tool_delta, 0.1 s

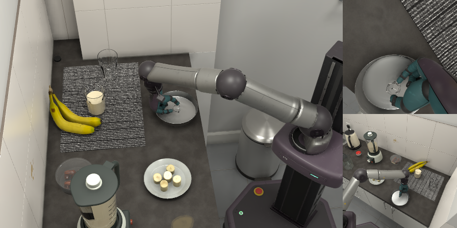R 19 1561 1343, 73 63 26, -59 78 -21, 17, tips 15 23 124, 15 66 125, 6 44 71, -10 41 63, -22 40 57. Camera 1593, 1 77 64, 100 -1 0

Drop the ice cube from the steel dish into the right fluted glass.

R500488493481500500507t500497500i500508500m500500502r500500502l500499500
